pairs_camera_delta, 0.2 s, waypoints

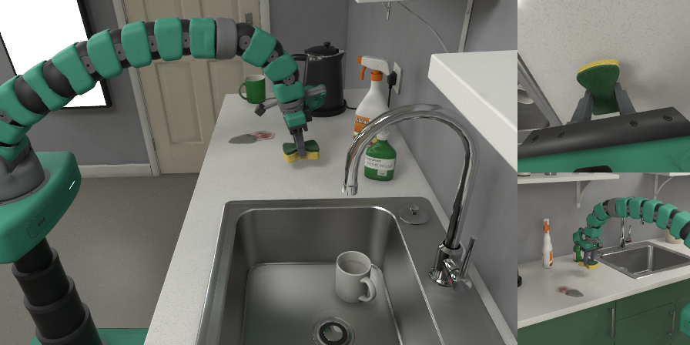R 115 -69 1134, 23 82 52, -12 -51 85, 37. Camera 1514, -6 -85 -52

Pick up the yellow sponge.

position x=-70 y=-34 z=+61 rotation rx=+0.0 ry=+0.1 rz=+0.2 grip=-4
